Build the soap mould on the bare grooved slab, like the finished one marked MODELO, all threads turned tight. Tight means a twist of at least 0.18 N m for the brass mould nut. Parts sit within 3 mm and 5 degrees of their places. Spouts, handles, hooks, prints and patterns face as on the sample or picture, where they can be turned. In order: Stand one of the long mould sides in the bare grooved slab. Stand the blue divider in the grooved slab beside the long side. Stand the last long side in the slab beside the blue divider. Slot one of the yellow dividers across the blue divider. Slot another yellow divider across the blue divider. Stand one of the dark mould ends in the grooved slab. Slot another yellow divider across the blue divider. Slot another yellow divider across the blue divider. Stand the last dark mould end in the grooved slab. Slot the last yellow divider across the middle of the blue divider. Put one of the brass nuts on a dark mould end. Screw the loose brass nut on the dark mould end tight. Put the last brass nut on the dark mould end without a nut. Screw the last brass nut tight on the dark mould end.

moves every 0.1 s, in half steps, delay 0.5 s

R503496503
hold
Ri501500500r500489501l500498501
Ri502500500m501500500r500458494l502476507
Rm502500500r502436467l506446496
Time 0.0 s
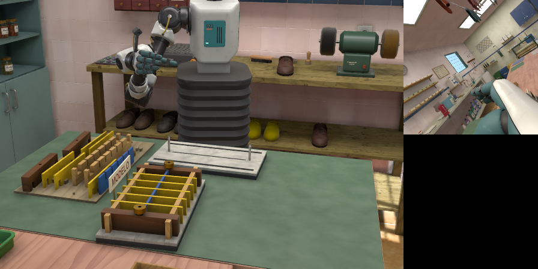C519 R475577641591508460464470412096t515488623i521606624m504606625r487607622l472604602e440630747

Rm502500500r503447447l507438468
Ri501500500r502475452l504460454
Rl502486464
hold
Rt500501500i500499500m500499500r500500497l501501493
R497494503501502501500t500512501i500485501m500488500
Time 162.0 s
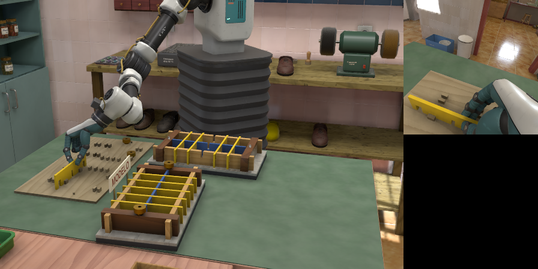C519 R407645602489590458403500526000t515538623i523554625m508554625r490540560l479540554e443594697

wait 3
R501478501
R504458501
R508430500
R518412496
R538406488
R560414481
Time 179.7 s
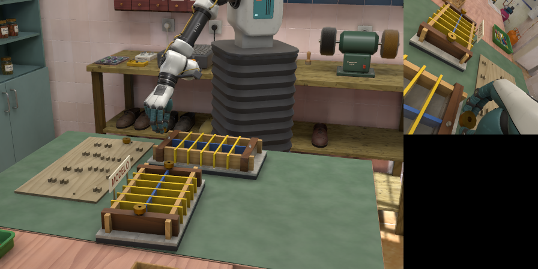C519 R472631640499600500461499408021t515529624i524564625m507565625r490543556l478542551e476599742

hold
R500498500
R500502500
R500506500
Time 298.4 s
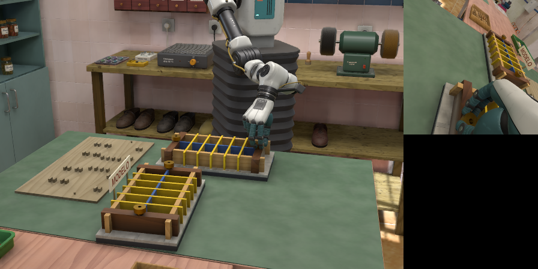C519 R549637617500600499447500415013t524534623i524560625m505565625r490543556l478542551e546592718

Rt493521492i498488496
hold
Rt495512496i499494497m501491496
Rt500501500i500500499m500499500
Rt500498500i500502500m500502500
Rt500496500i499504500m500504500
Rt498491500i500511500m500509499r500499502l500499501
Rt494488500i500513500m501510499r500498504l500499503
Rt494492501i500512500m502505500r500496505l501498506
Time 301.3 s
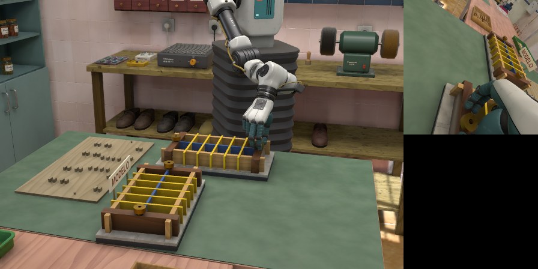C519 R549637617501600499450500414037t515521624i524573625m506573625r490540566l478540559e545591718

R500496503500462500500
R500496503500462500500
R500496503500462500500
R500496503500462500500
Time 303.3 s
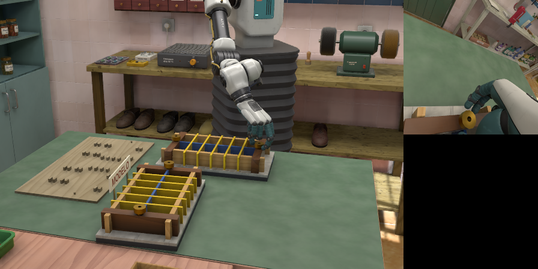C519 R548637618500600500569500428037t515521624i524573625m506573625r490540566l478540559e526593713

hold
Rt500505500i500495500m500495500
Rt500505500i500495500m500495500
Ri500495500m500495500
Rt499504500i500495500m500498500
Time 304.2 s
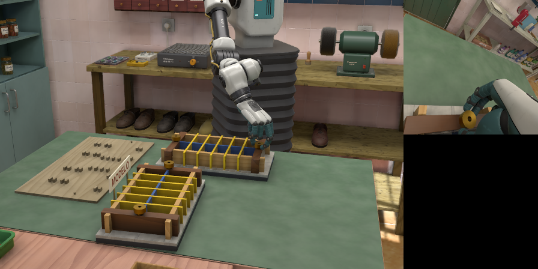C519 R548637618500600500571500429025t516527624i524567625m506567626r490540566l478540559e526592713

Rr500500497l501500497
Ri498487496m499487495r500500497
Rt501520493i498489496m499488495r500500497l500500498
Rt500516495i498491497m499490496r500500497l500500498
Rr500500497l500500498
R500496503500506500500m500491497l500501498
R500496503500518500500r500501497l500501498
R500496503500528500500
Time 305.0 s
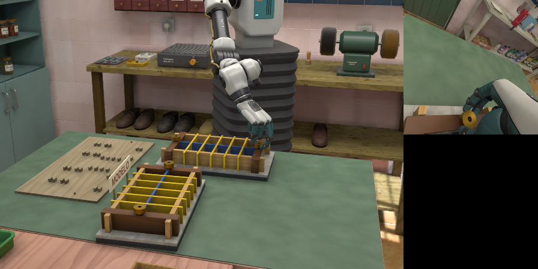C519 R548637618500600500571500429020t516530624i524564625m507565625r490540562l479540556e526592713

R500496503499532501500t502519494i498490497m500489496l500501498
R499496501499532501500t503521493i498489497m499487495r499501499
R499496501500532500500t505523492i498488497m499485494l500501499
R497496500500532500500r499501499
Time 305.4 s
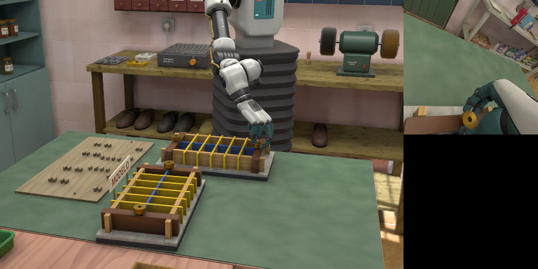C519 R548637618500600500569500427020t515530624i524565625m506566625r490540559l479540553e526592713

R497496500499532501500t507523492i498490497r500501499
R496496501500528503500r500502499
R494496500500522503500
R494496500499514501500
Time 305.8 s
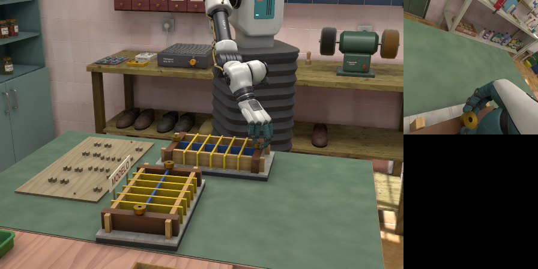C519 R548637618500600500551500414019t512530624i524563625m506567626r490541557l478541551e529595717

R500496503500496500500t509524491m499484493
hold
hold
hold
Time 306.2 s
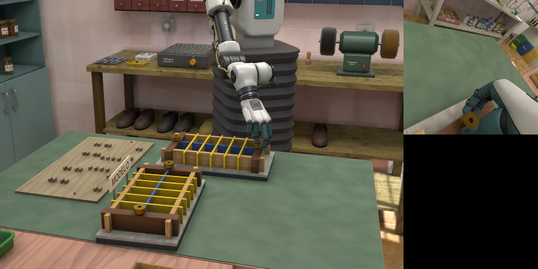C519 R549637618500600500533500406019t512530624i524562625m507567626r490543556l478542551e532597719

hold
R501496501500506500500t509523491
R501496501500512500500
R503496503500516500500
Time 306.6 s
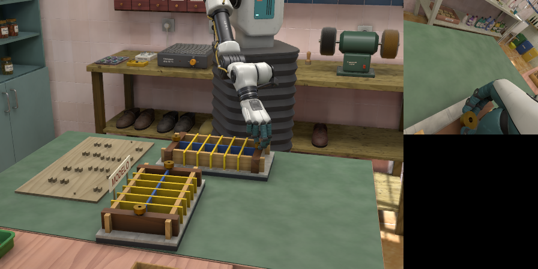C519 R548637618500600500534500406019t513531624i524562625m506567626r490543556l478542551e532597719

R501496501500516500500
R501496501500512500500
R500496503499508501500t511524491
R500496503499506501500
R501496501500498500500
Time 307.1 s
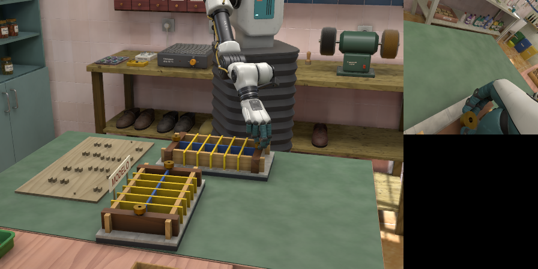C519 R548637618500600500530500405019t513530624i524562625m506567626r490543556l478542551e533597720

hold
hold
hold
hold
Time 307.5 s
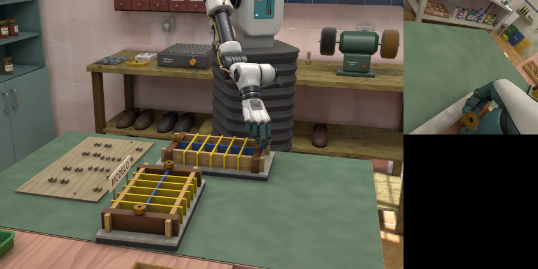C519 R549637618500600500523500403019t513530624i524562625m506567626r490543556l478542551e534598720

R501496501500508500500
R501496501500514500500t512524491i497490496m499484493
R501496501500516500500
R500496503500516500500
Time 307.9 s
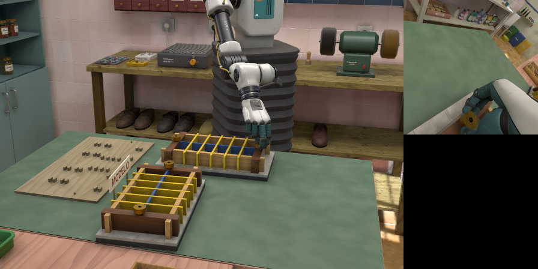C519 R549637618500600500524500403019t513530624i524562625m506567626r490543556l478542551e534597720

R497496503499512501500t496516495i498491497m501482493
R494494506499508501500t490508498m501488496
R496496507501506501500t490505499m501489496
R497498508501506501500t491505498i500492498m500490496
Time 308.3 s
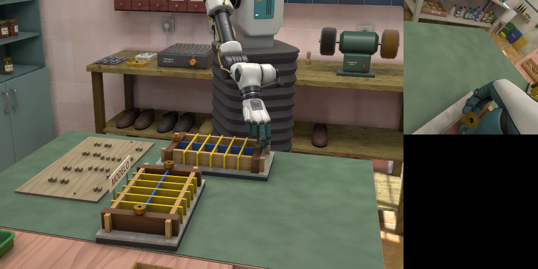C519 R549637618501600500519500402014t522534623i524560624m505567625r490543556l478542551e535597720

R499498507501506501500t492506498m500489496
Rt492506498i500491497
R497498506500502500500t492507498i499490497m499489496
Ri498489496m499489495
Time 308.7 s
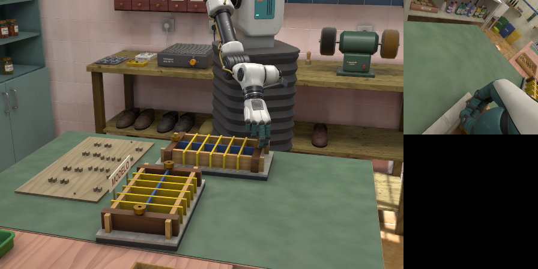C519 R549637617501600499512499401000t527550618i522557623m506560624r490543556l478542551e536597721

Rt492508497
Ri498488496m499489495
hold
R500496503500500500500t493508496
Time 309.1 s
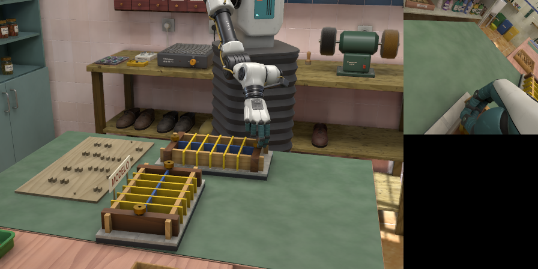C519 R549636618501600500508500400000t526550618i523557624m507558624r490543556l478542551e537597721

Rt493509496i498487495
R501496504
Rm500492496
Rt495510495
Rt494505497i499490496m500496497r500499501l500500501
Rt492491502i501501499m500506500r500500503l501499504
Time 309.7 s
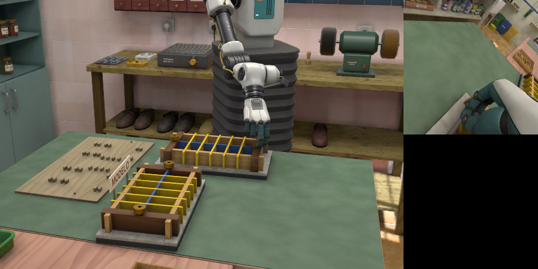C519 R549636618501600499508499400000t525550619i523557625m506555624r490543556l478542551e537597721

Rt491474504i501513500m500517502r500498508l501498507
Rt491470505i501516501m500519503r500498508l501498507
Rt492467505m500515502r500498506
Rt492467505r500499503l500499502
Rt491467504
Rt490468503i500500499l500500501
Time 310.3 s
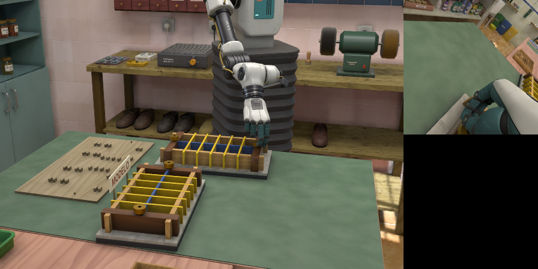C519 R549636617501600499508499400000t524549619i523558625m506553622r490543557l478542552e537597721

Rt490468502r500500501
Rt489470500
Rt489472500
Rt489475499
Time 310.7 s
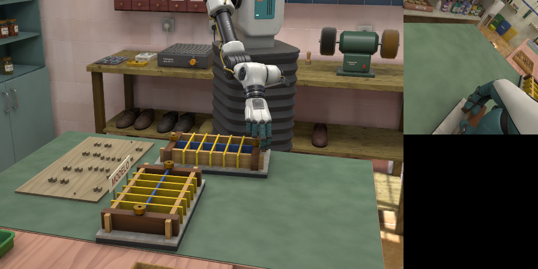C519 R550636616502600499508498400022t520535621i524573626m506572625r490541565l479539559e537597721

Rt489477499
Rt489479499
hold
Rt489483498
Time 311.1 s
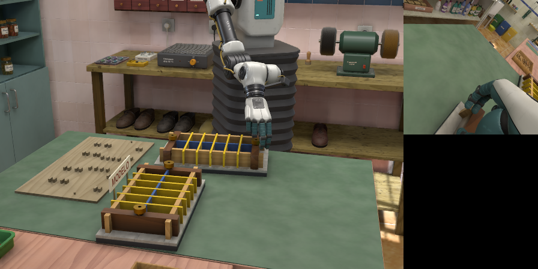C519 R550635616502600498508498400034t518524624i524573625m506573625r490540566l478539560e537597721

Rt489485498
Rt489487498
Rt490490499
Rt491492499
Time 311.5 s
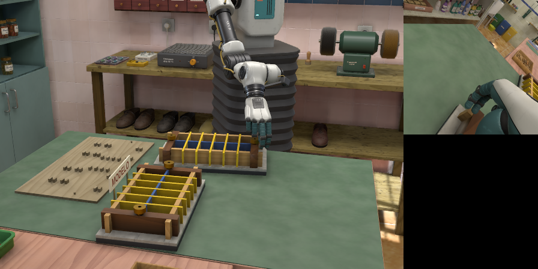C519 R550635617502600499507498400041t516517624i524573625m506573625r490540566l478539560e537597721

Rt492495499
Rt493497499
Rt494499499
Rt496500500
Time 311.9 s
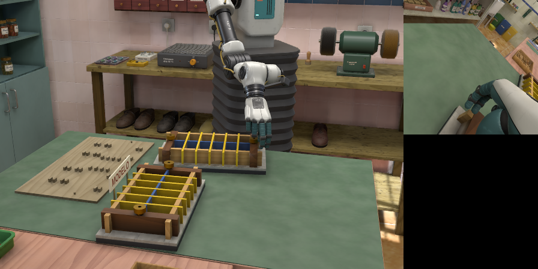C519 R550635617502600499507499400046t514512624i524573625m506573625r490540566l478539560e537597721

Rt497500500
Rt499501500
R500498503t500502500
R506498497t501502500
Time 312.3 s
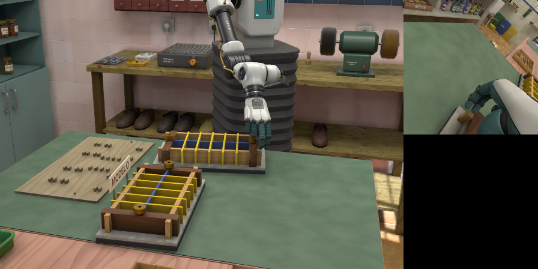C519 R550636617502600499507499400045t511513624i524573625m506573625r490540566l478539560e537597721

R511494494501500501500t502503500
R513484493t504504500
R511472494t504504500
R507452496
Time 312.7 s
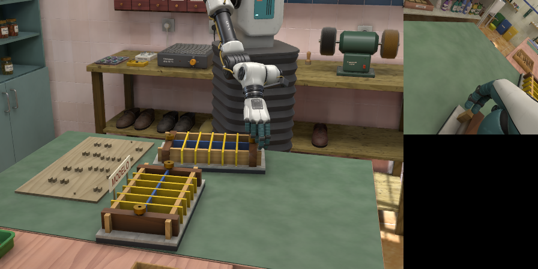C519 R549636618501600499508499400043t510515624i524573625m506573625r490540566l478539560e537597721

R504434499t502501500
R504420501
R504418501
R503432503
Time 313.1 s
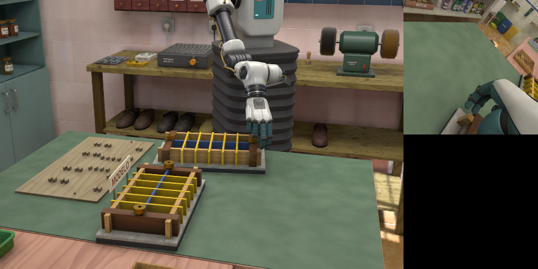C519 R551635616501600500508500400039t512519624i524573625m506573625r490540566l478539560e538595719

R501450501
R500472503
hold
hold
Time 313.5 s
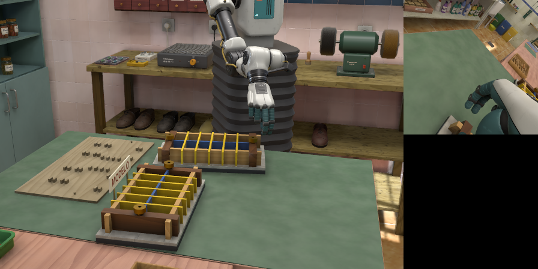C519 R551621615501600500508500400038t515520624i524573625m506573625r490540566l478539560e539593717

hold
hold
hold
hold
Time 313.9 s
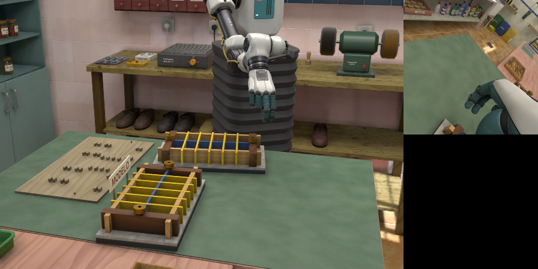C519 R551613615501600500508500400038t515520624i524573625m506573625r490540566l478539560e540590714

hold
hold
hold
hold
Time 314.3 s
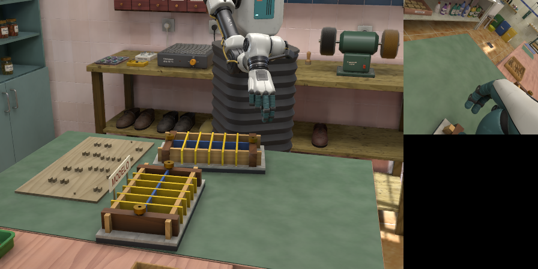C519 R551613615501600500508500400038t515520624i524573625m506573625r490540566l478539560e540590714

hold
hold
hold
hold
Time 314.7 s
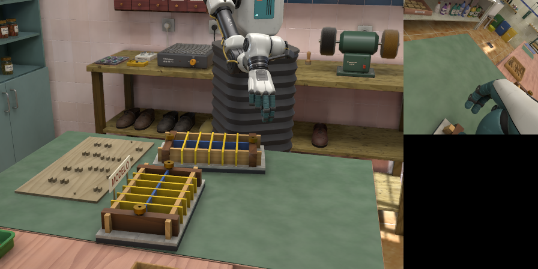C519 R551613615501600500508500400038t515520624i524573625m506573625r490540566l478539560e540590714

done
